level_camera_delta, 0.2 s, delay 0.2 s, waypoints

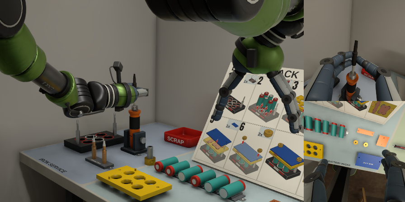R 193 176 724, 2 100 4, 87 0 -50, 126, tips 0 -75 146, 12 74 147, -12 74 147. L -49 193 1123, 28 6 96, 96 0 -28, 5, tips 0 11 144, 12 -10 146, -12 -11 146. Base. Camera 1178, 0 20 98, 100 -1 0

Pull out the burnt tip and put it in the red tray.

R500500500500500500500 L499490500501500500495t500479489i500519490m500519491 B500500500
